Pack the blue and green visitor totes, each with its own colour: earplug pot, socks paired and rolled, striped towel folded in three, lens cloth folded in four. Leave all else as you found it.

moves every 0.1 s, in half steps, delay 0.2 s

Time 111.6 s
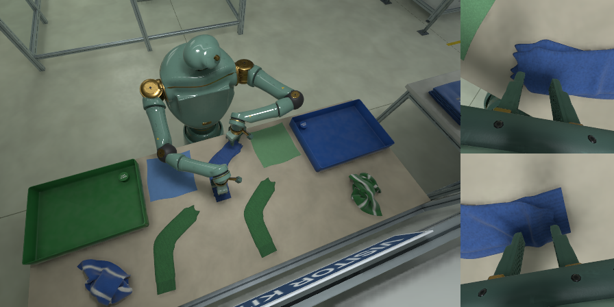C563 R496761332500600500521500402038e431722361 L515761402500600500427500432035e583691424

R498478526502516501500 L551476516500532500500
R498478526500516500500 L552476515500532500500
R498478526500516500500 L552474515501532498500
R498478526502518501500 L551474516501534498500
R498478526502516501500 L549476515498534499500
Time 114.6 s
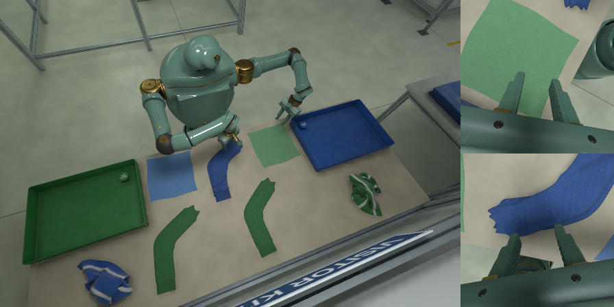C563 R504744387500600500432500427053e438696359 L576738423466591476442500582035e594697508

hold
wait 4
L497500500
hold
hold
hold
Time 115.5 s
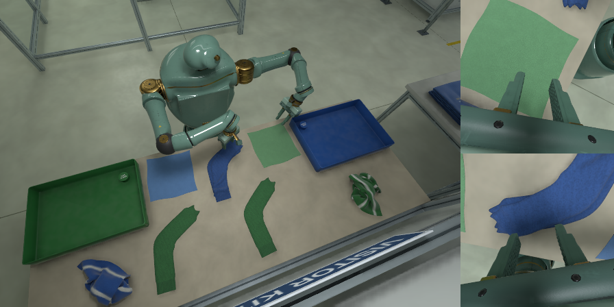C563 R504743387500600500432500427050e438696359 L576738423465590476443500582035e594697508

R505506506499500502503
R511516516498500503496
R520526530495500504500
R526536538494502505500
R530540543494502505500
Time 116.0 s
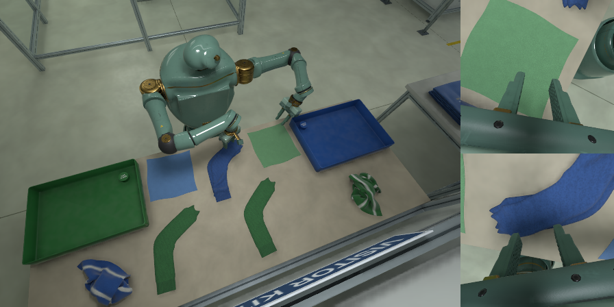C563 R506746389498600499432498427046e440696360 L576738423465590476443500582035e594697508

R529542545492502507495e554520531
R529540545492500507500
R528540542494500505500
R523542535495500504500
R518542526496502502500
